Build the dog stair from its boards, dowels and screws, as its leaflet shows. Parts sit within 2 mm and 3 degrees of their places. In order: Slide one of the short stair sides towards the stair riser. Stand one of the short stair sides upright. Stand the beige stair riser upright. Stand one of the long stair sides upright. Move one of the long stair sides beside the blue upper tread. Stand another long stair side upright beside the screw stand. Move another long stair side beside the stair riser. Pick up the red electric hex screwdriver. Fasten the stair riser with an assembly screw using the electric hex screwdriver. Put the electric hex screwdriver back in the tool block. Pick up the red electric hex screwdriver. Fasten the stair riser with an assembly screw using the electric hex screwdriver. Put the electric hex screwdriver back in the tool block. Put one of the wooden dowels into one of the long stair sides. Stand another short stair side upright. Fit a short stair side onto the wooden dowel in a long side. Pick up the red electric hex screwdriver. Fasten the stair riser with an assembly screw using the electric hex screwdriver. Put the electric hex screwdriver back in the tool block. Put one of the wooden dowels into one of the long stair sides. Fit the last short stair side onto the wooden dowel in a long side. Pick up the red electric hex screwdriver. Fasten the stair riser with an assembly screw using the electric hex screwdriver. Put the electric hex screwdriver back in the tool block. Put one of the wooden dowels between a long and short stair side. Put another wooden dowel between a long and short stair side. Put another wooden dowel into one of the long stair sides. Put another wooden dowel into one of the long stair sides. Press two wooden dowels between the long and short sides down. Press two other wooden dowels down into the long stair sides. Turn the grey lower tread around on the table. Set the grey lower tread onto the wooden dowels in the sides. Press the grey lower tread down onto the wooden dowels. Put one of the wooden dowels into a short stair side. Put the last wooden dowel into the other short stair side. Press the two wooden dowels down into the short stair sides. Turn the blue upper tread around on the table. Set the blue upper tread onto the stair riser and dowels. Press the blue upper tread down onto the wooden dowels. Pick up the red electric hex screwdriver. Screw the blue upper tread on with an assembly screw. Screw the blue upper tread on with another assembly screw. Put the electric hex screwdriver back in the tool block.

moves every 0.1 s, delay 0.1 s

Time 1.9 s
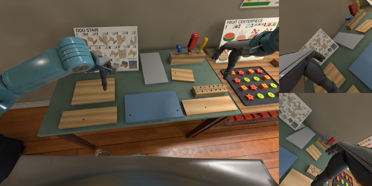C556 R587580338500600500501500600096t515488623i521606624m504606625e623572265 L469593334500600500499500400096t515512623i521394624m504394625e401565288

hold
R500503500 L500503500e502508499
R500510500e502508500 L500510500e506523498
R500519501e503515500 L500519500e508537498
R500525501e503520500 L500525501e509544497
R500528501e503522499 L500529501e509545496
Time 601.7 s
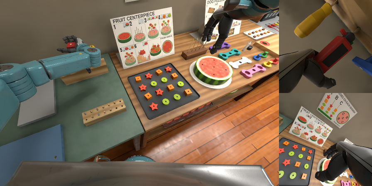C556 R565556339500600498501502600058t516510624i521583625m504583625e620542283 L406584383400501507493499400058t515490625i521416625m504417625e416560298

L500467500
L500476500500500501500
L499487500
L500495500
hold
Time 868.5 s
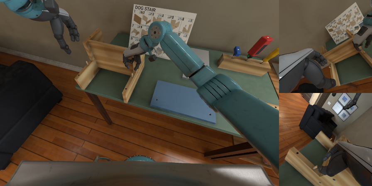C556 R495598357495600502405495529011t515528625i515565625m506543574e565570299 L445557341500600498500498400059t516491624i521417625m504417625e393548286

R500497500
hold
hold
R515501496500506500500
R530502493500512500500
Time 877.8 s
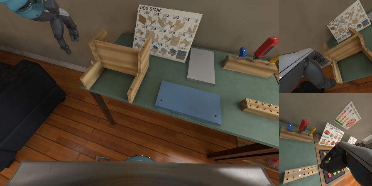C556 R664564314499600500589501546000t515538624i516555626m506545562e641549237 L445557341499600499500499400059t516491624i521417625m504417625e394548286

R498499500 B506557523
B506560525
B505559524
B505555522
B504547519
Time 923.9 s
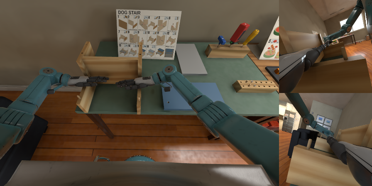C556 R496628332453579461412459523028t556604574i526641600m504653602e569589285 L443628336554579472418542460029t556396574i527357597m504347602e407584277

R502515498 L500514497
R502516497 L500515497
R502517497 L500515497
R502517497 L500515497
R502517497 L500516496
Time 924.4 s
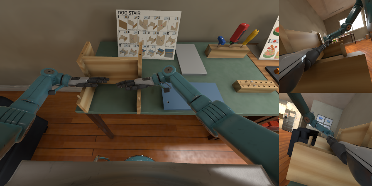C556 R496630333453580463412459522029t556604574i526641600m504653602e568588286 L443630337553580474418542461029t556396574i527357597m504347602e407583278

R502518496 L500516496
R502518496 L501517496
R502518496
R502518496 L501517496
R502518496
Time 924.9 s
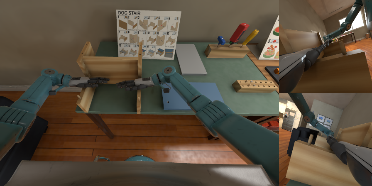C556 R496631334453581464412459522029t556604574i526641600m504653602e567588287 L443631338553581475418542461029t556396574i527357597m504347602e408584279

hold
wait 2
R502519495 L500517495
R502520495 L500518495
R502521495 L501519495
R502521496 L501520495
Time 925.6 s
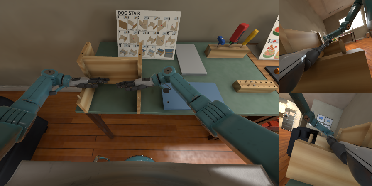C556 R496631334453581465412459522029t556604574i526641600m504653602e567589287 L442631338553581475418542462029t556396574i527357597m504347602e408584279

R502522496 L501520495
R502523495 L501521495
Lt501500500
hold
R499503504499500500500 L499503504499500500500t501501500
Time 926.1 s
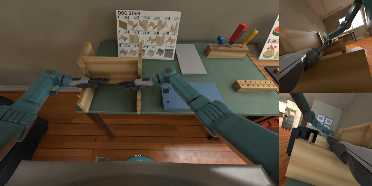C556 R496631335453581465412458522029t556604574i526642600m504653602e567588287 L442632339552582477418542462030t557396574i527357597m504347602e408584280

Lt497499500
hold
Lt495498500
Lt500501500
Lt501501500
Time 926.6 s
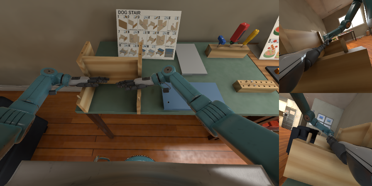C556 R496631335454582466411459521029t556604574i526642599m504653602e568588286 L442631339551583477417541462028t554395574i527357597m504347602e407584277

R500500499 L500500499t502501500
R500490499 L500490499
R500479500 L500479499
R500472499 L501471499
R501475499 L501475499
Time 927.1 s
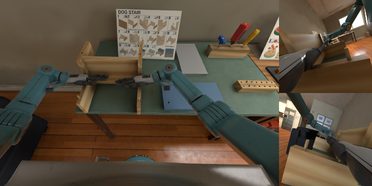C556 R496623334453581465412459522029t556604574i526642599m504653602e570588285 L443623338552582476417541462030t555396574i527357597m504347602e405583275

R501487500 L500487499
Ri500502497
hold
hold
hold
hold
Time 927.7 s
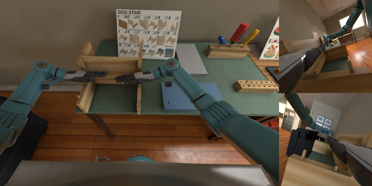C556 R496620334453581465412458522028t556604574i526641600m504653602e571588285 L443620338552582476418542462030t555396574i527357597m504347602e403583274

R499501500
hold
hold
R500501500
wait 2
R501503490498500501500 L501503491497500498500
R501506480496500502500 L502506480495501497500
R501505472 L501505472496501497500
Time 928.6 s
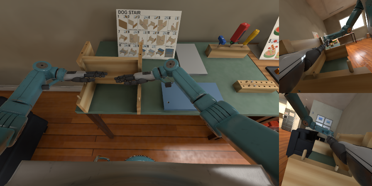C556 R496620333453580464412458522028t556604574i526641600m504653602e572589284 L443620337553581475418542461030t555396574i527357597m504347602e403583273

R500502470 L499502470
R499501469 L498500470e482504468
R499501470e516510481 L499500470e482501469
R499501471 L499501471
R499501474 L499502474
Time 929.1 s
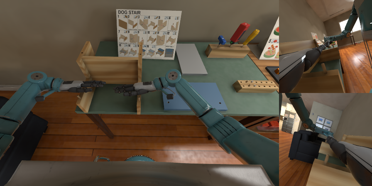C556 R496621318452579462412458524028t556604574i526641600m504653602e579597274 L443621321555579472419542460030t555396574i527357597m504347602e396586259

R499506482 L499506482
R500509491 L500509491
R500508497 L500507497
R500503500499500500500
R500500500 L500501500
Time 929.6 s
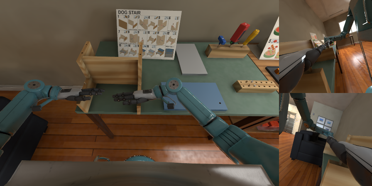C556 R496624309452579462412458524028t556604574i526641600m504653602e583599268 L443624313555578471419543460030t555396574i527357597m504347602e393587251

hold
hold
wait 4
R500502500 L500503500
R500505500 L500505500
R500507500 L500506500
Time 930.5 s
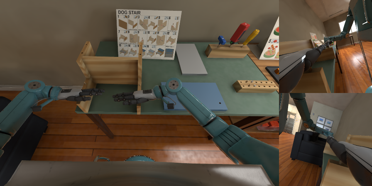C556 R496624309452579462412458524028t556604574i526641600m504653602e582599268 L443625313555578471419543460030t555396574i527357597m504347602e394587251

R500507500 L500506500
R500507500 L500507500
R501507500 L500507499
R501505499 L500506499
hold
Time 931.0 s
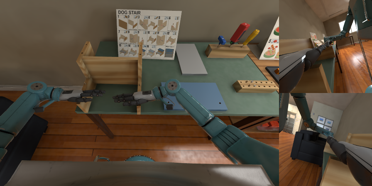C556 R496627310452579462412458524028t556604574i526641600m504653602e581600268 L443627314555579471419543460030t555396574i527357597m504347602e395588252

R501504499
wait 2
R501505499 L500505499
R501508499 L500508499
R501511499 L500510498
R501512498 L500511498
